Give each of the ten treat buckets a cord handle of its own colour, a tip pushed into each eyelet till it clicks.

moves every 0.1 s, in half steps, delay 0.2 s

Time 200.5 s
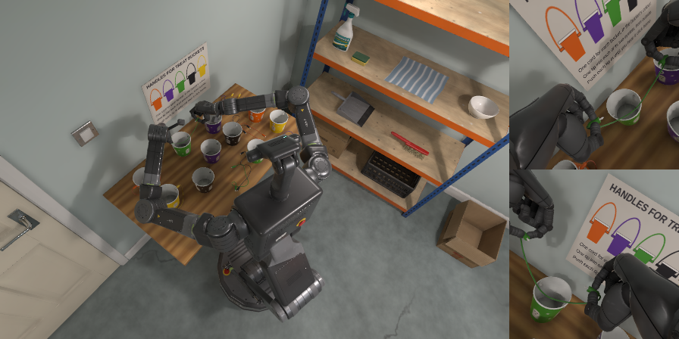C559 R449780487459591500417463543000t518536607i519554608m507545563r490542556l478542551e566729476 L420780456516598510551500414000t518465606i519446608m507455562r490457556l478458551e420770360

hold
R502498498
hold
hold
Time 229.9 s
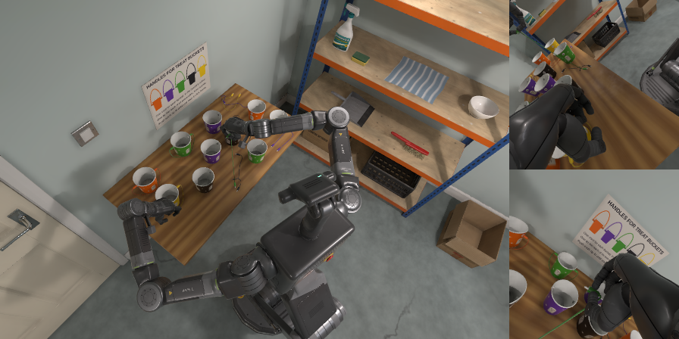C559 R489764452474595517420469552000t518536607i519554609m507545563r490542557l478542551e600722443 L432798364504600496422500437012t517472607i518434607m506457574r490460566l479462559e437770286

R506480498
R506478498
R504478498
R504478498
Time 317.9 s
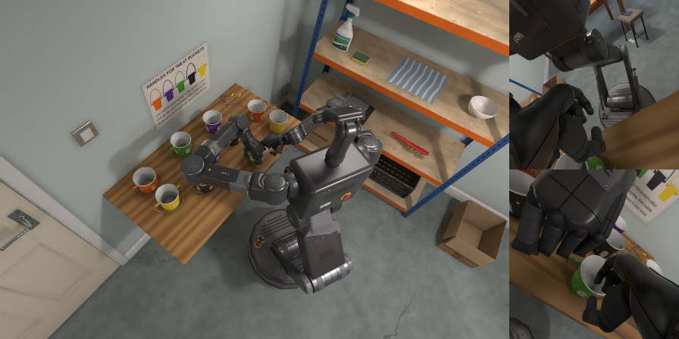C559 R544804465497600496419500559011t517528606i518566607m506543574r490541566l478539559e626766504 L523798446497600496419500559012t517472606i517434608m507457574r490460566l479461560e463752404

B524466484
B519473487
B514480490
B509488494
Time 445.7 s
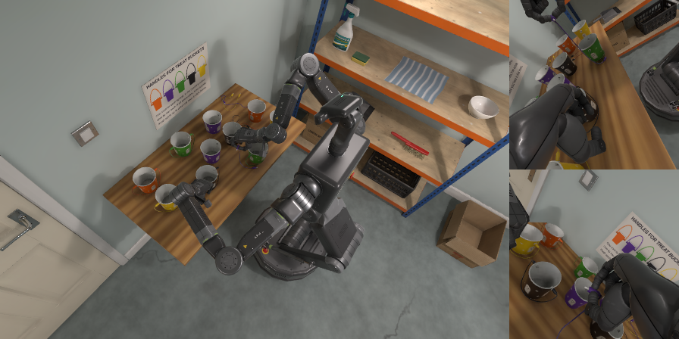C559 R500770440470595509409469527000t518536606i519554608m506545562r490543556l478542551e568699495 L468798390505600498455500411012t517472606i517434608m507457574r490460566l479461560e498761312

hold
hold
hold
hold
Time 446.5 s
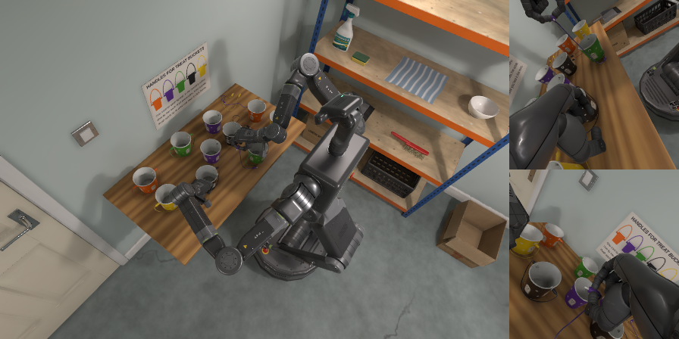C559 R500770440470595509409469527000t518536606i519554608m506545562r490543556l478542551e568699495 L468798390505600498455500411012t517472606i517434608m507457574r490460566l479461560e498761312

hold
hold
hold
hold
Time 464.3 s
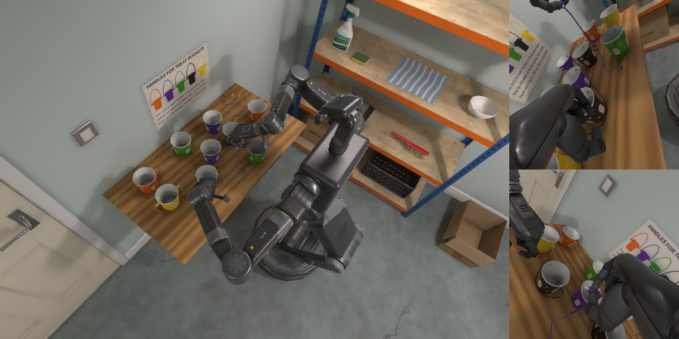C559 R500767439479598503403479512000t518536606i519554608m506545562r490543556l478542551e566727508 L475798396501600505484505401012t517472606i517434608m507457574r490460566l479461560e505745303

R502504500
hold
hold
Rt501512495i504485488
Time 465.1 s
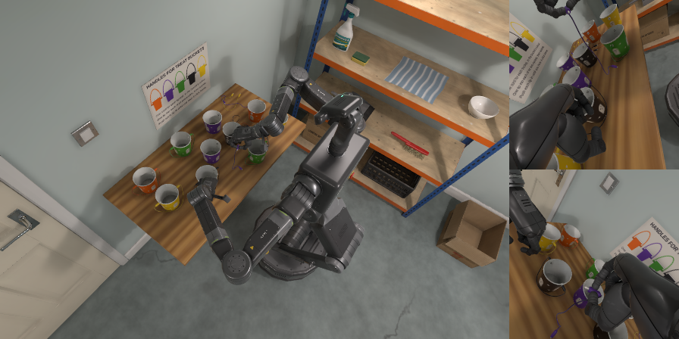C559 R500769439479598503403479512000t518536606i519554608m506545562r490543556l478542551e565729509 L475798396501600505484505401012t517472606i517434608m507457574r490460566l479461560e505745303

hold
hold
hold
hold
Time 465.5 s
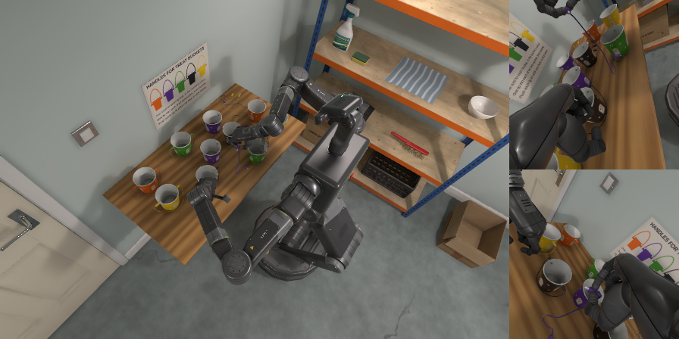C559 R500769439479598503403479512000t518536606i519554608m506545562r490543556l478542551e565729509 L475798396501600505484505401012t517472606i517434608m507457574r490460566l479461560e505745303

hold
hold
hold
hold
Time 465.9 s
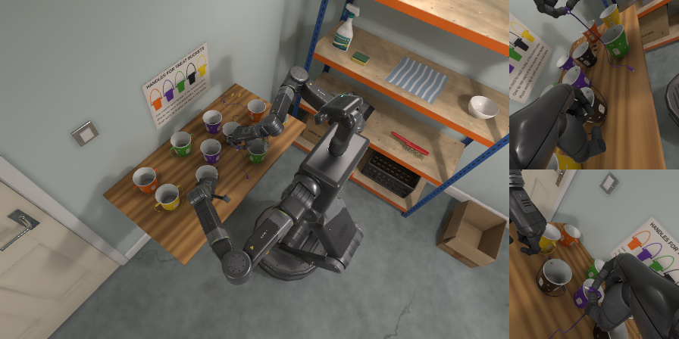C559 R500769439479598503403479512000t518536606i519554608m506545562r490543556l478542551e565729509 L475798396501600505484505401012t517472606i517434608m507457574r490460566l479461560e505745303

hold
hold
hold
hold
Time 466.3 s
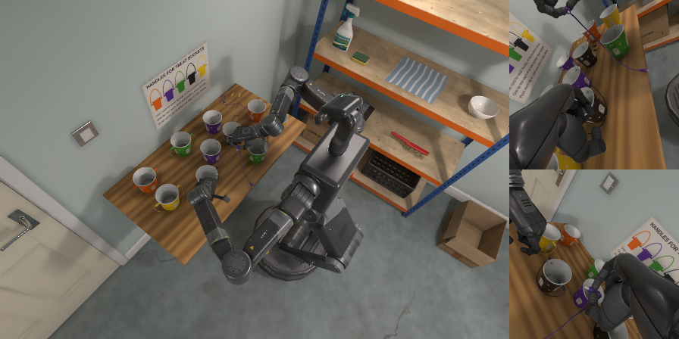C559 R500769439479598503403479512000t518536606i519554608m506545562r490543556l478542551e565729509 L475798396501600505484505401012t517472606i517434608m507457574r490460566l479461560e505745303

hold
hold
hold
hold
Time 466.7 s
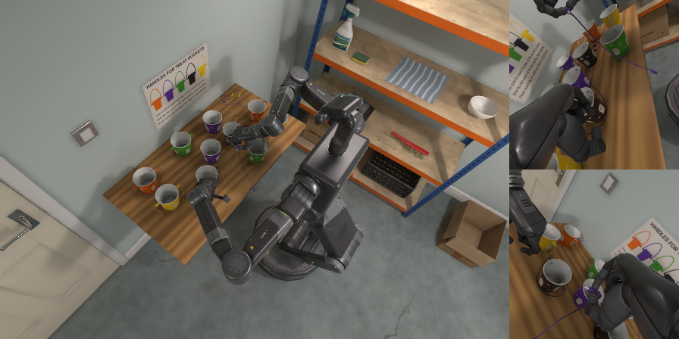C559 R500769439479598503403479512000t518536606i519554608m506545562r490543556l478542551e565729509 L475798396501600505484505401012t517472606i517434608m507457574r490460566l479461560e505745303

hold
hold
hold
hold
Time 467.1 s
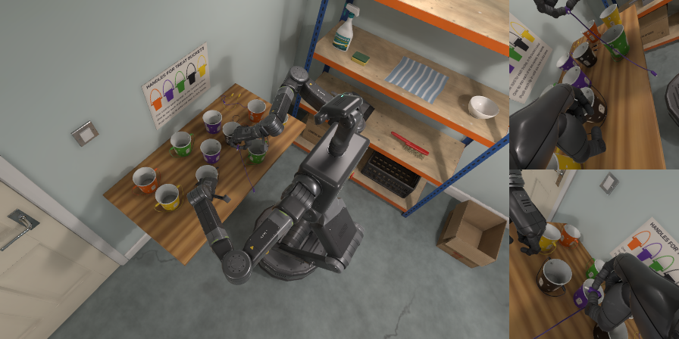C559 R500769439479598503403479512000t518536606i519554608m506545562r490543556l478542551e565729509 L475798396501600505484505401012t517472606i517434608m507457574r490460566l479461560e505745303

hold
hold
hold
hold
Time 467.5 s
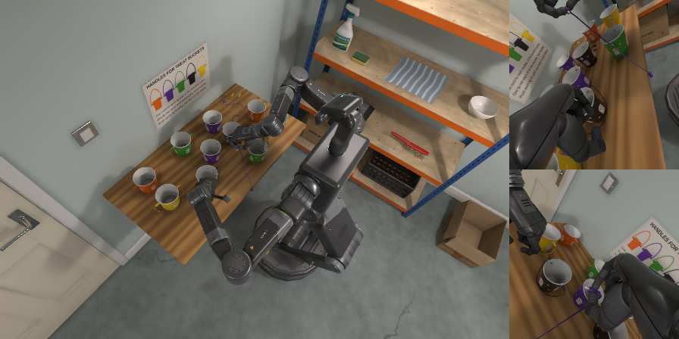C559 R500769439479598503403479512000t518536606i519554608m506545562r490543556l478542551e565729509 L475798396501600505484505401012t517472606i517434608m507457574r490460566l479461560e505745303

hold
hold
hold
hold
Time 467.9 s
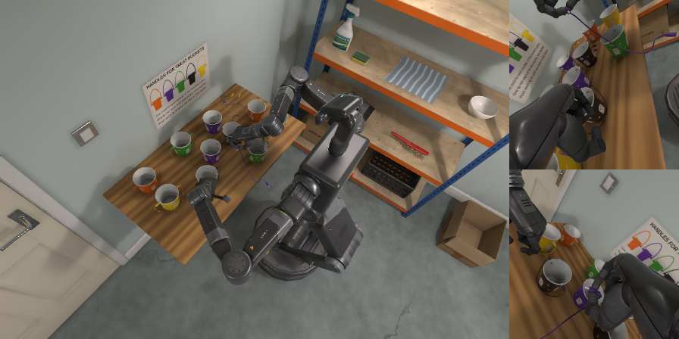C559 R500769439479598503403479512000t518536606i519554608m506545562r490543556l478542551e565729509 L475798396501600505484505401012t517472606i517434608m507457574r490460566l479461560e505745303

hold
hold
hold
hold
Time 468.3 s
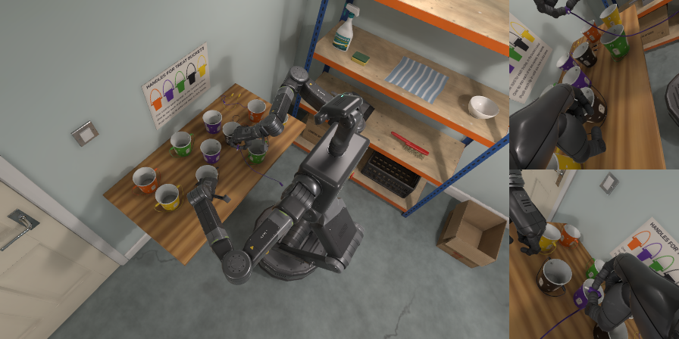C559 R500769439479598503403479512000t518536606i519554608m506545562r490543556l478542551e565729509 L475798396501600505484505401012t517472606i517434608m507457574r490460566l479461560e505745303

hold
hold
hold
hold
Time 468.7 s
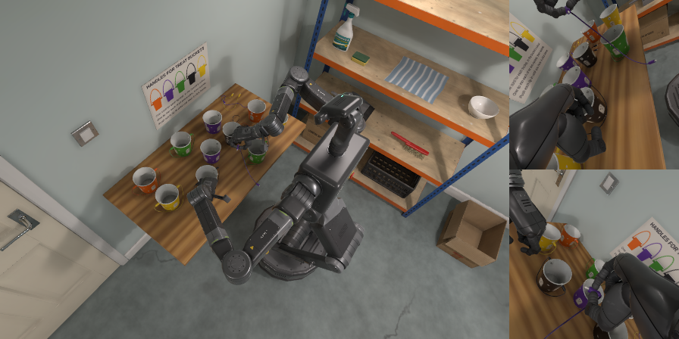C559 R500769439479598503403479512000t518536606i519554608m506545562r490543556l478542551e565729509 L475798396501600505484505401012t517472606i517434608m507457574r490460566l479461560e505745303

hold
hold
hold
hold
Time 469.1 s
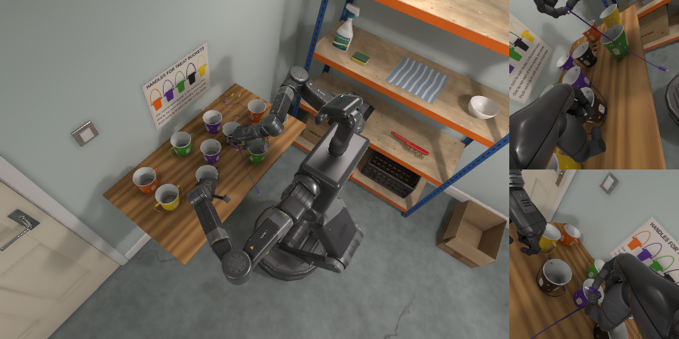C559 R500769439479598503403479512000t518536606i519554608m506545562r490543556l478542551e565729509 L475798396501600505484505401012t517472606i517434608m507457574r490460566l479461560e505745303

hold
hold
hold
hold
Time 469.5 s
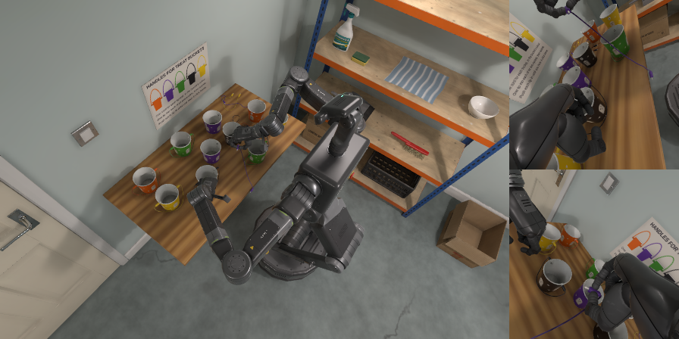C559 R500769439479598503403479512000t518536606i519554608m506545562r490543556l478542551e565729509 L475798396501600505484505401012t517472606i517434608m507457574r490460566l479461560e505745303

hold
hold
hold
hold
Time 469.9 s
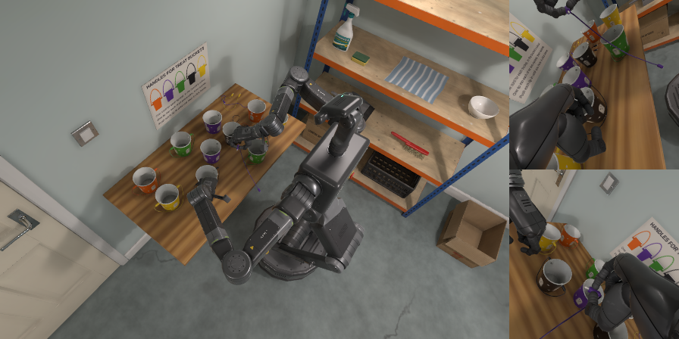C559 R500769439479598503403479512000t518536606i519554608m506545562r490543556l478542551e565729509 L475798396501600505484505401012t517472606i517434608m507457574r490460566l479461560e505745303

hold
hold
hold
hold
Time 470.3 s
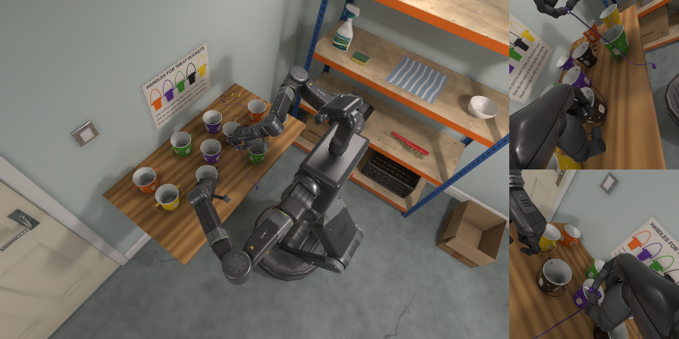C559 R500769439479598503403479512000t518536606i519554608m506545562r490543556l478542551e565729509 L475798396501600505484505401012t517472606i517434608m507457574r490460566l479461560e505745303

hold
hold
hold
hold
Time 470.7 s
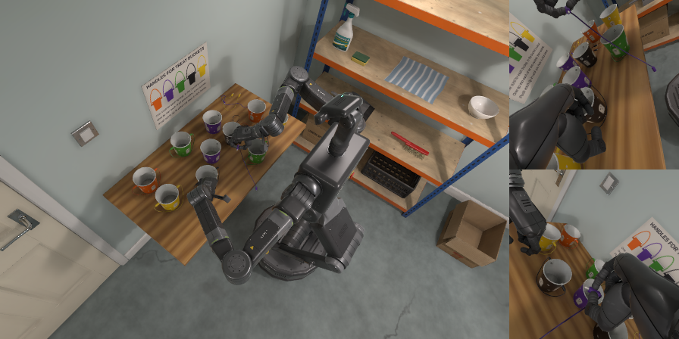C559 R500769439479598503403479512000t518536606i519554608m506545562r490543556l478542551e565729509 L475798396501600505484505401012t517472606i517434608m507457574r490460566l479461560e505745303

hold
hold
hold
hold
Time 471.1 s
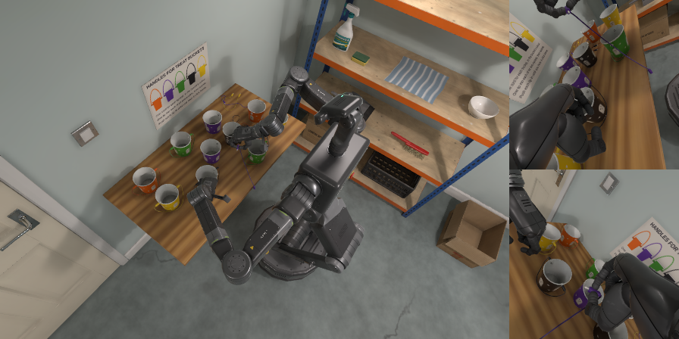C559 R500769439479598503403479512000t518536606i519554608m506545562r490543556l478542551e565729509 L475798396501600505484505401012t517472606i517434608m507457574r490460566l479461560e505745303

hold
hold
hold
hold
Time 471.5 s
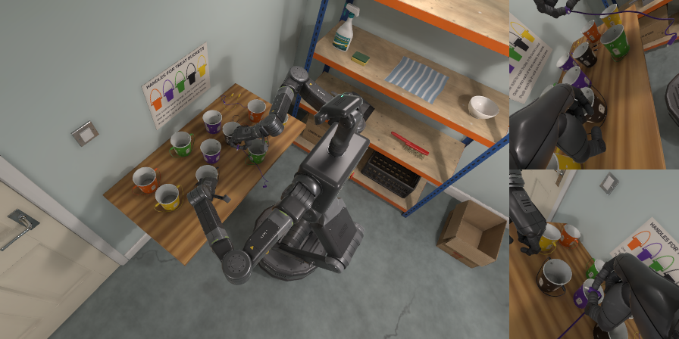C559 R500769439479598503403479512000t518536606i519554608m506545562r490543556l478542551e565729509 L475798396501600505484505401012t517472606i517434608m507457574r490460566l479461560e505745303

hold
Rt502514492i503487492
hold
hold
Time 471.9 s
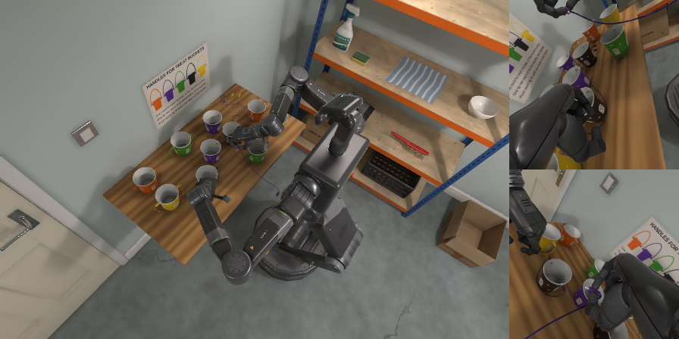C559 R500769439479598503403479512000t518536606i519554608m506545562r490543556l478542551e565729509 L475798396501600505484505401012t517472606i517434608m507457574r490460566l479461560e505745303

hold
hold
hold
hold
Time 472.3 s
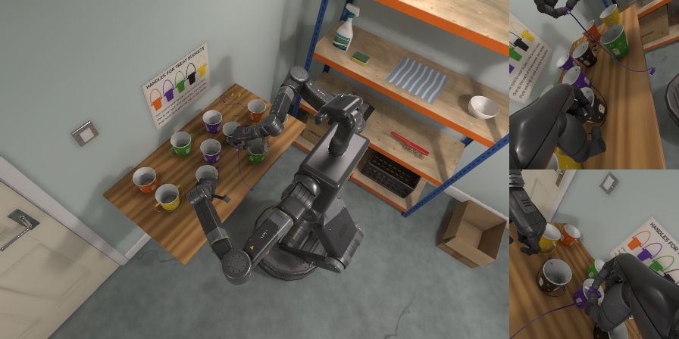C559 R500769439479598503403479512000t518536606i519554608m506545562r490543556l478542551e565729509 L475798396501600505484505401012t517472606i517434608m507457574r490460566l479461560e505745303

hold
hold
hold
hold
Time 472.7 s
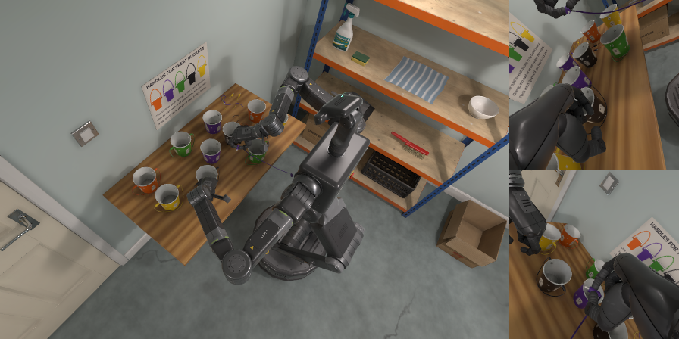C559 R500769439479598503403479512000t518536606i519554608m506545562r490543556l478542551e565729509 L475798396501600505484505401012t517472606i517434608m507457574r490460566l479461560e505745303

hold
hold
hold
hold
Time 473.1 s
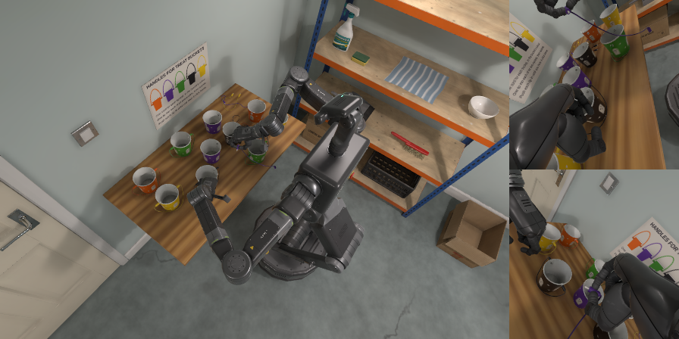C559 R500769439479598503403479512000t518536606i519554608m506545562r490543556l478542551e565729509 L475798396501600505484505401012t517472606i517434608m507457574r490460566l479461560e505745303

hold
hold
hold
hold
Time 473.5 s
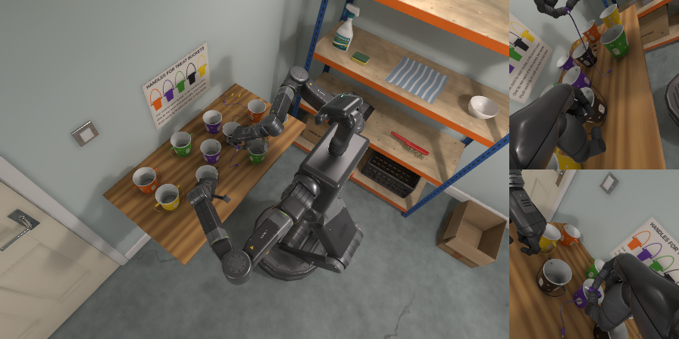C559 R500769439479598503403479512000t518536606i519554608m506545562r490543556l478542551e565729509 L475798396501600505484505401012t517472606i517434608m507457574r490460566l479461560e505745303

hold
hold
hold
hold
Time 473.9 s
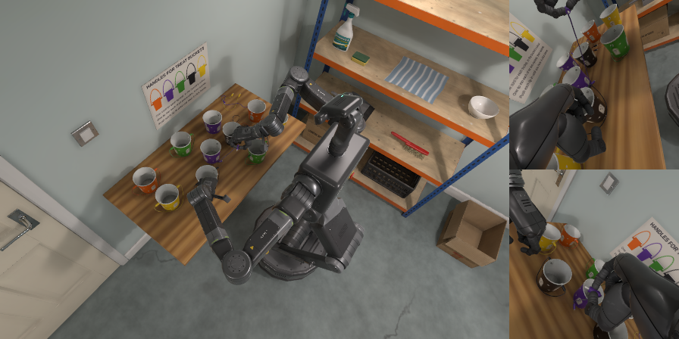C559 R500769439479598503403479512000t518536606i519554608m506545562r490543556l478542551e565729509 L475798396501600505484505401012t517472606i517434608m507457574r490460566l479461560e505745303

hold
hold
hold
hold
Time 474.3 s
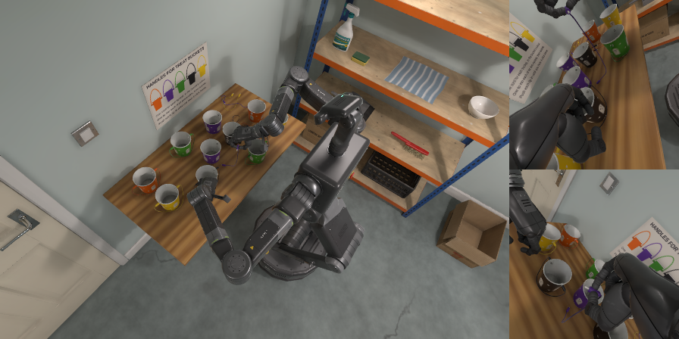C559 R500769439479598503403479512000t518536606i519554608m506545562r490543556l478542551e565729509 L475798396501600505484505401012t517472606i517434608m507457574r490460566l479461560e505745303

hold
hold
hold
hold
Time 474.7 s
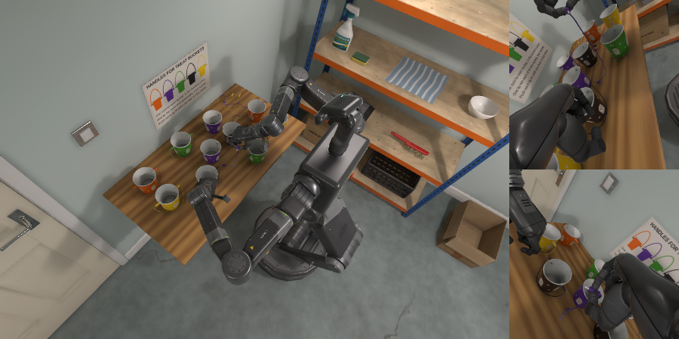C559 R500769439479598503403479512000t518536606i519554608m506545562r490543556l478542551e565729509 L475798396501600505484505401012t517472606i517434608m507457574r490460566l479461560e505745303

hold
hold
hold
hold
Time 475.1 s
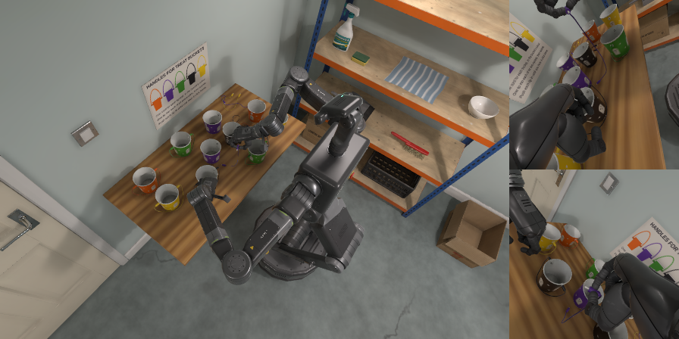C559 R500769439479598503403479512000t518536606i519554608m506545562r490543556l478542551e565729509 L475798396501600505484505401012t517472606i517434608m507457574r490460566l479461560e505745303

hold
hold
hold
hold
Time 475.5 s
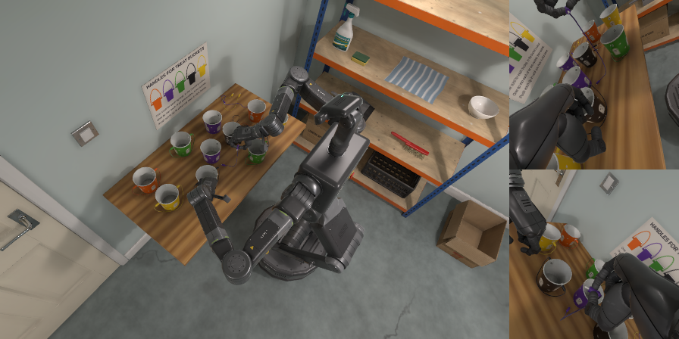C559 R500769439479598503403479512000t518536606i519554608m506545562r490543556l478542551e565729509 L475798396501600505484505401012t517472606i517434608m507457574r490460566l479461560e505745303

hold
hold
hold
hold
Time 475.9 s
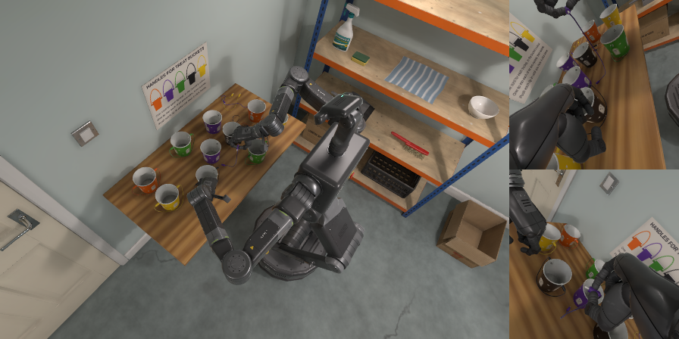C559 R500769439479598503403479512000t518536606i519554608m506545562r490543556l478542551e565729509 L475798396501600505484505401012t517472606i517434608m507457574r490460566l479461560e505745303

hold
hold
hold
hold
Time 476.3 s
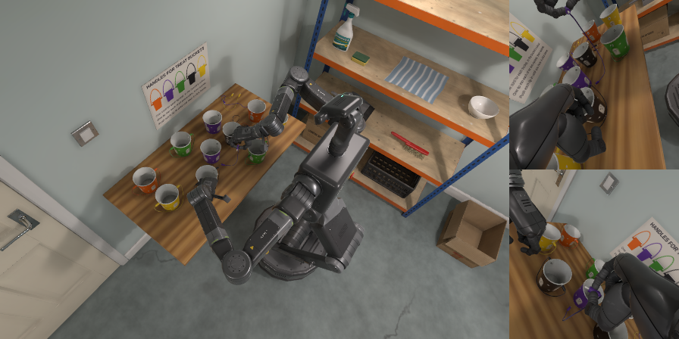C559 R500769439479598503403479512000t518536606i519554608m506545562r490543556l478542551e565729509 L475798396501600505484505401012t517472606i517434608m507457574r490460566l479461560e505745303

hold
hold
hold
hold
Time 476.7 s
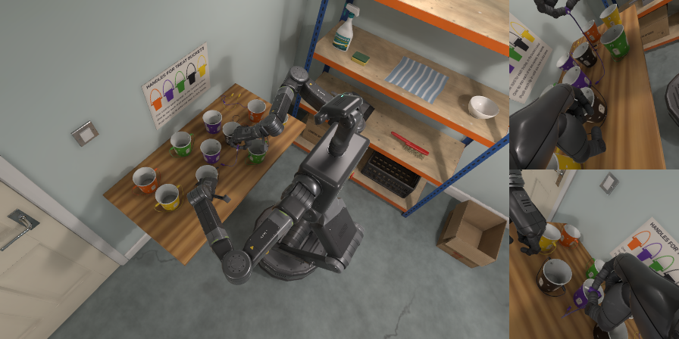C559 R500769439479598503403479512000t518536606i519554608m506545562r490543556l478542551e565729509 L475798396501600505484505401012t517472606i517434608m507457574r490460566l479461560e505745303

hold
hold
hold
hold
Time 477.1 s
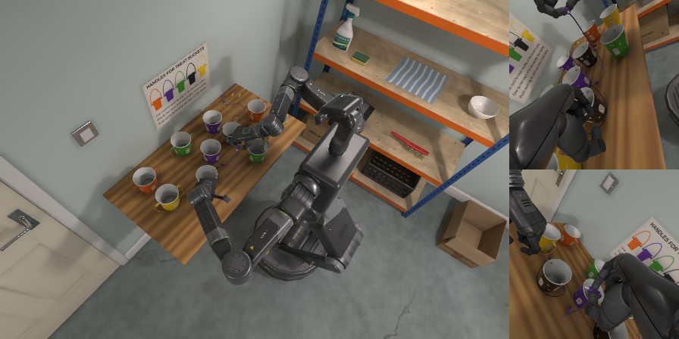C559 R500769439479598503403479512000t518536606i519554608m506545562r490543556l478542551e565729509 L475798396501600505484505401012t517472606i517434608m507457574r490460566l479461560e505745303

hold
R504504502500496500500 L502498504500496500500
R506510504500492500500 L500498508500490500500
R508518504500488500500 L500498514500482500500
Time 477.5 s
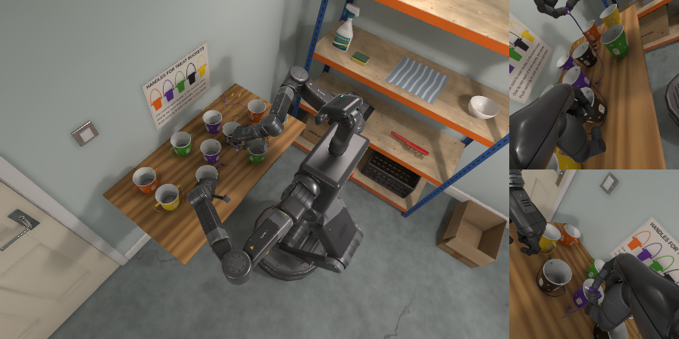C559 R500769439479598503403479512000t518536606i519554608m506545562r490543556l478542551e565729509 L475798396501600505485505401012t517472606i517434608m507457574r490460566l479461560e505745303

R508524506500482500500t501514492i503486490 L498496520500474500500
R512532506500476500500 L498498526500468500500
R518536506500472498500e524526528 L496498528500464502500
R526538506500470498500e531522531 L497498530500460502500
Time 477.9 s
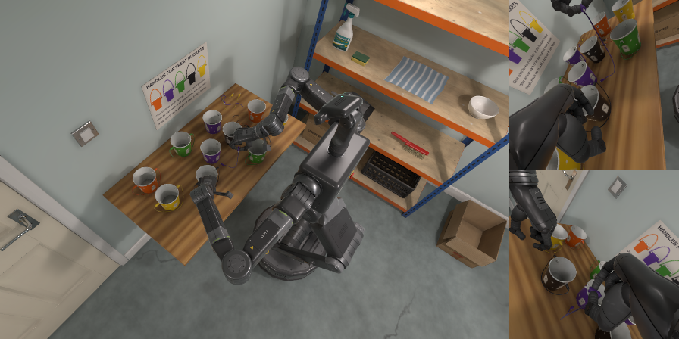C559 R501773439479598501402479502000t518536606i519554608m506545562r490543556l478542551e567732511 L474798398501600505498505400012t517472606i517434608m507457574r490460566l479461560e505745303

R532536507500468500500e537522533 L497496530500460500500
R540536505500466500500 L497496532500460500500
R544534505500464498500 L497498532500460500500
R546534505500464498500 L497498530500458500500
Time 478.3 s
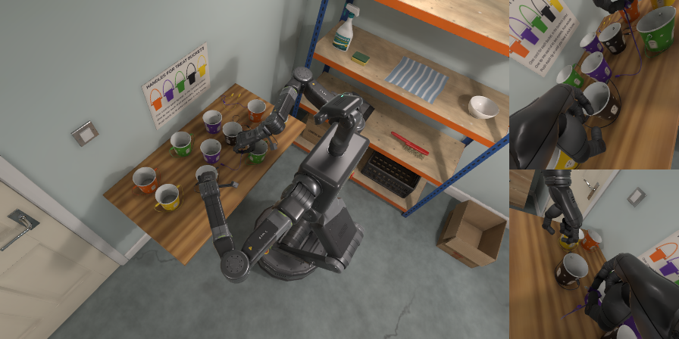C559 R507782440480598497404480478000t518536606i519554608m506545562r490543556l478542551e575738519 L473798405499600505528505404012t517472606i517434608m507457574r490460566l479461560e503752305

R546532507498464498500 L495498530500460500500
R548534507500464498500 L495498530500460502500
R548534505500464498500 L497498530500460502500
R546532503500466500500 L497498530500460500500
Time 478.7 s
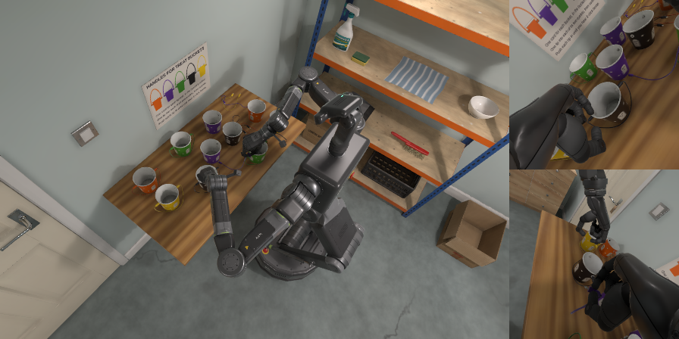C559 R516789441483598492413481455000t518536606i519554608m506545562r490543556l478542551e584741525 L472798411498600505553505415012t517472606i517434608m507457574r490460566l479461560e499763312

R544532503500468500500 L497498530500460500500
R542530501500470498500e526494514 L497498532498460500500
R540530499500472498500e520492510 L499498532498460500500
R538528497500474498500 L501500534500460500500
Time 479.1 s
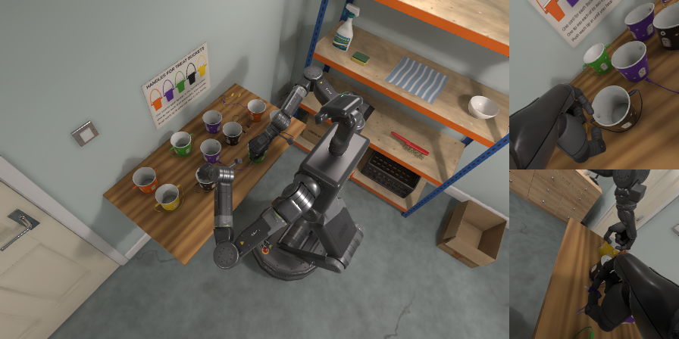C559 R524795441485598489423482439000t518536606i519554608m506545562r490543556l478542551e590743528 L471798416497600504572505431012t517472606i517434608m507457574r490460566l479461560e496771319

R538526497500474500500 L505502536500460500500
R532522497500478500500 L509506540500460498500
R526518500500484500500 L513506544500460498500
R520512498500490498500 L515508546502460498500
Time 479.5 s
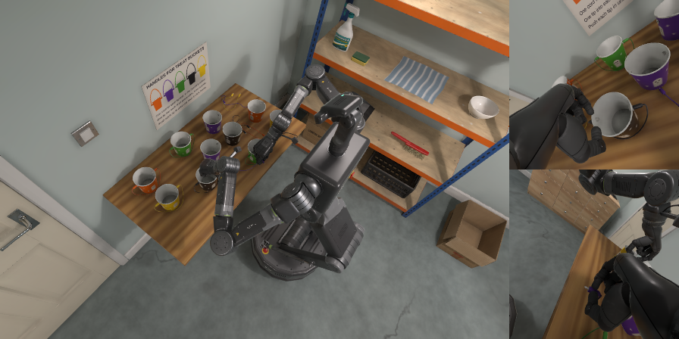C559 R532801441488598487437482425000t518536606i519554608m506545562r490543556l478542551e594742530 L471799423497600503590504456012t517472606i517434608m507457574r490460566l479461560e492782338

R512506498500494498500 L515506546502460498500e492524590
L515508546502460496500e491512586
R504500500500498500500 L515506546502462496500e475476572
L517506546502462496500e455428559
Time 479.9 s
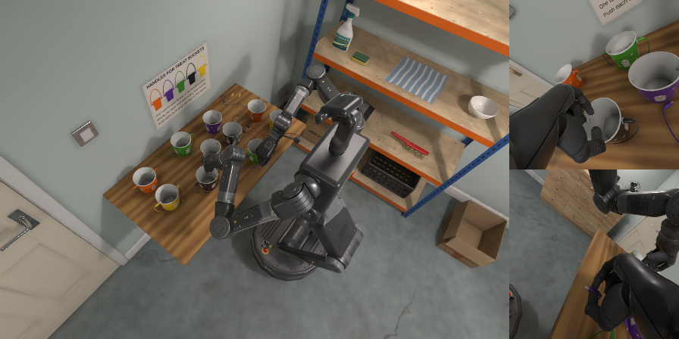C559 R534803440490599486441483421000t518536606i519554608m506545562r490543556l478542551e594742530 L473801432498600504598503483012t517472606i517434608m507457574r490460566l479461560e490787356

R502498500 L515506544502460496500e447398555
L513508540502458496500e457398559
L513508542502460496500e471412566
L515506542502460496500e485430570
